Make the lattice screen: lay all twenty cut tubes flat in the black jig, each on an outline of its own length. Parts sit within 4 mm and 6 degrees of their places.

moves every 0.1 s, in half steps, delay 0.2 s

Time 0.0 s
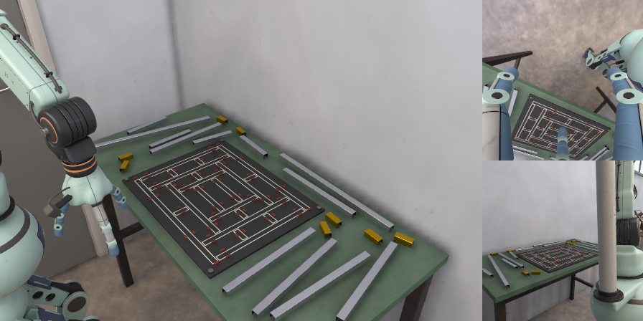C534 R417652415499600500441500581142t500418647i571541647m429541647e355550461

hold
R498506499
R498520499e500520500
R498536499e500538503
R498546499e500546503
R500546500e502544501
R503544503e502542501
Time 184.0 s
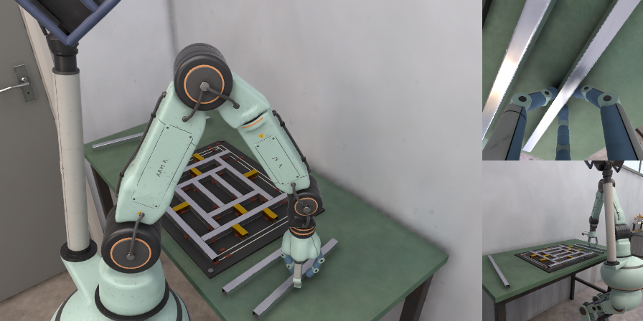C534 R526709430500600500572500430028t500482647i520513646m480513647e476574428

R496448505
R487450526500502500500
R477464548500506500500
R466480568502508501500
R460492581502508501500
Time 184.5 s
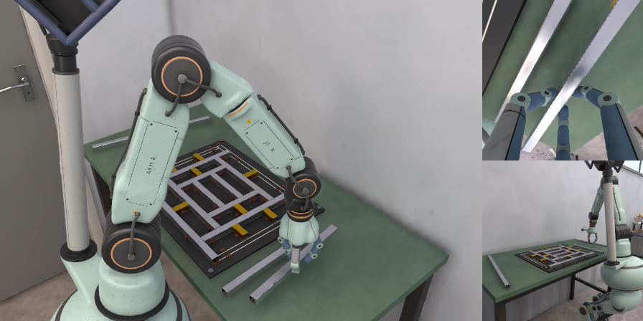C534 R523697435500600499570499429028t500482647i520513646m480513647e465569428

R456498586502508501500
R455500587502510501500
R458502584502510501500
R461506577502508501500
R468512562502506501500
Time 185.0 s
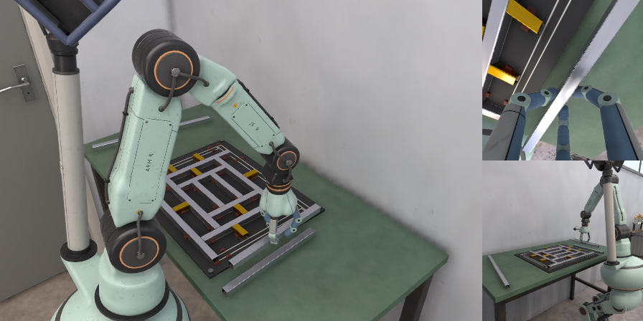C534 R512696458500600500564500423028t500482647i520513646m480513647e460568431

R477516548502506501500
R486516530
R493514515
hold
hold
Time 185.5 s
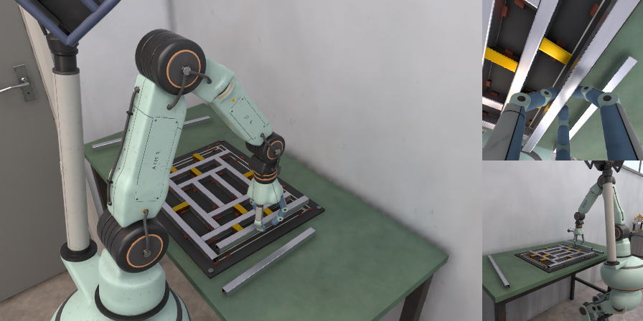C534 R506700469500600500561500420028t500482647i520513646m480513647e462570435

R500500500501500498500
hold
hold
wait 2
R499506502498500499500
R497516500496500499500
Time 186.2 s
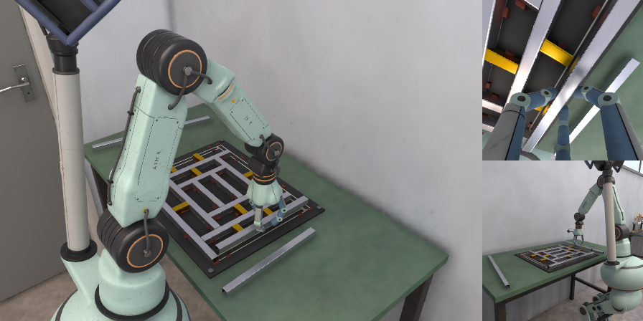C534 R506701469500600500561500420028t500482647i520513646m480513647e462570435

R497520500
R496518502498500499500
R497514500
R498512499
R500512500
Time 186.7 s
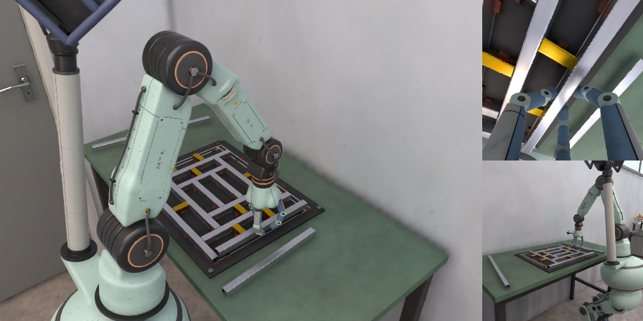C534 R505705470501600498561498421028t500482647i520513646m480513647e465572438

R500510500
hold
hold
hold
hold
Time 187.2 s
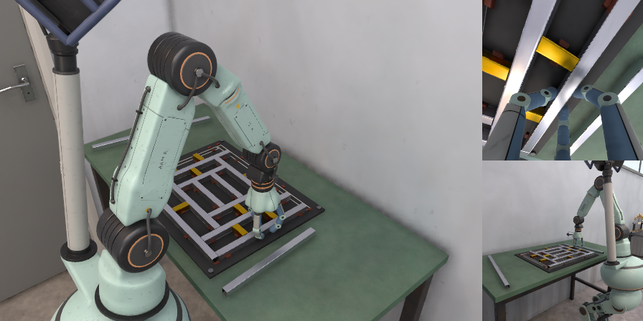C534 R505707470501600498561498421028t500482647i520513646m480513647e466573439

R500500500t500506498i500499500m502496499
Rt500501500i499500500m501500500
Rt500498500i502501500m498501500
Rt500496500i504501500m496502500
R500492500t500488499i509503500m491503500
R500482497i508503500
R502470488t500494500i504501500m497500500
R506464477t500499500i499499500m501499500
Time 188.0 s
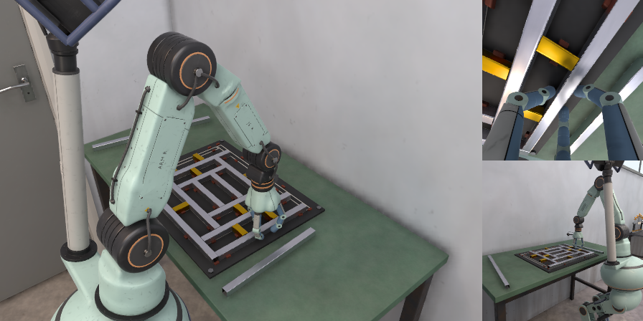C534 R505706469501600498561498421042t500473647i526516647m475516647e465572438

R511472452502498501500
R514484429502494501500m501499500
R516494420i499499500
R515502424500496500500
R513510436500496500500
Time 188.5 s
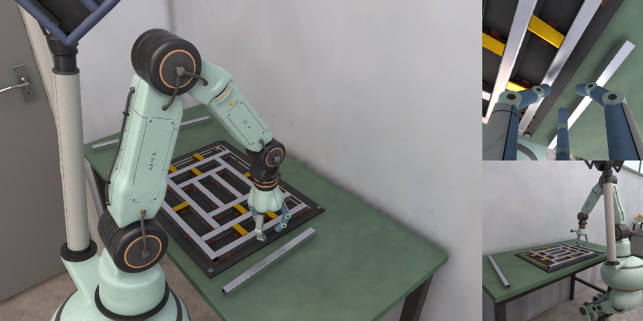C534 R508699457501600500563499422045t500470647i526516647m474515647e459568430

R511514452500496500500
R507514472
R504512485
hold
hold
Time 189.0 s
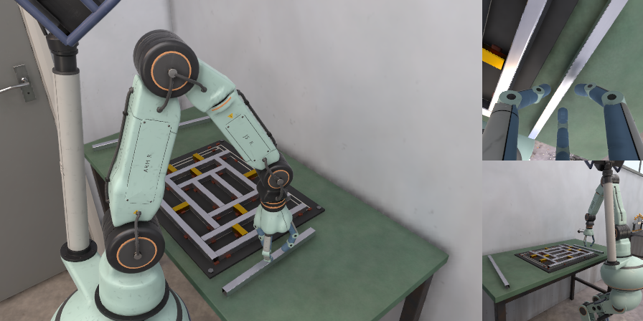C534 R510702444500600500565500424044t500470647i526515647m474515647e462569429

R498500499
hold
R500500500
hold
hold
